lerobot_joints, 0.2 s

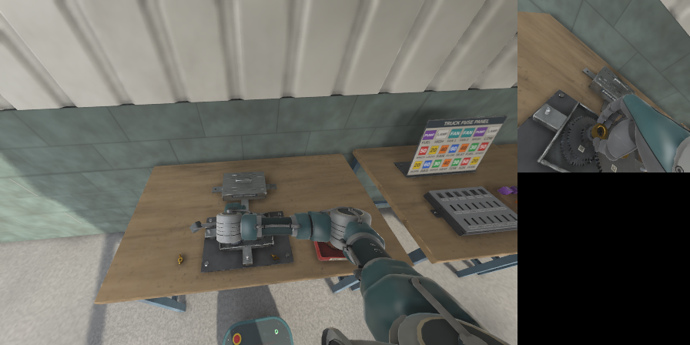R joints 48 23 -85 108 10 -89 86, 467 43 931, 4 -1 -100, 100 -6 4, 24, tips 14 24 124, 22 62 125, 4 62 126, -12 56 122, -28 58 110. Torso joints 847. Base. Head -8 47. Camera 133 -13 1568, 67 -9 -73, -14 -99 0
{"j1.pos": 47.6, "j2.pos": 22.7, "j3.pos": -84.6, "j4.pos": 107.9, "j5.pos": 10.3, "j6.pos": -88.7, "j7.pos": 86.4, "grip.pos": 25, "thumb_x.pos": 14.4, "thumb_y.pos": 23.9, "thumb_z.pos": 124.3, "index_x.pos": 22.0, "index_y.pos": 62.5, "index_z.pos": 125.5, "middle_x.pos": 4.1, "middle_y.pos": 62.5, "middle_z.pos": 125.6, "ring_x.pos": -12.1, "ring_y.pos": 55.6, "ring_z.pos": 121.8, "little_x.pos": -27.7, "little_y.pos": 58.5, "little_z.pos": 109.6, "t1.pos": 847.4, "forward.pos": 0.0, "left.pos": 0.0, "turn_left.pos": 0.0, "pan.pos": -8.1, "tilt.pos": 46.9}

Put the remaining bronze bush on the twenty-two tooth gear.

{"j1.pos": 47.4, "j2.pos": 22.7, "j3.pos": -84.7, "j4.pos": 107.6, "j5.pos": 10.0, "j6.pos": -88.4, "j7.pos": 86.5, "grip.pos": 9, "thumb_x.pos": 16.3, "thumb_y.pos": 45.2, "thumb_z.pos": 118.7, "index_x.pos": 20.8, "index_y.pos": 50.7, "index_z.pos": 121.4, "middle_x.pos": 4.5, "middle_y.pos": 54.3, "middle_z.pos": 122.5, "ring_x.pos": -12.1, "ring_y.pos": 55.5, "ring_z.pos": 121.8, "little_x.pos": -27.6, "little_y.pos": 58.4, "little_z.pos": 109.6, "t1.pos": 847.4, "forward.pos": 0.2, "left.pos": 0.0, "turn_left.pos": 0.0, "pan.pos": -8.0, "tilt.pos": 46.9}
